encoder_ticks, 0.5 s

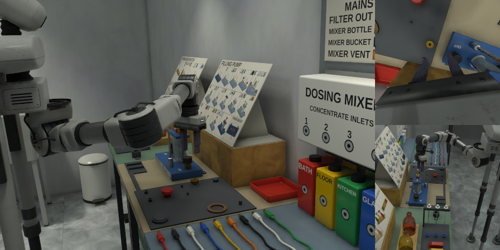R joints 56 98 -77 113 -77 99 28, 680 8 122, 0 0 -100, -50 87 0, 46. Torso joints 549. Base. Camera 315 -1135 485, 29 93 -23, 95 -31 -5
2688,3166,1170,3331,1171,3169,2372,46,549,0,0,2048

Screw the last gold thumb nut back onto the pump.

2736,3075,1096,3369,1056,3137,1841,46,549,0,0,2048
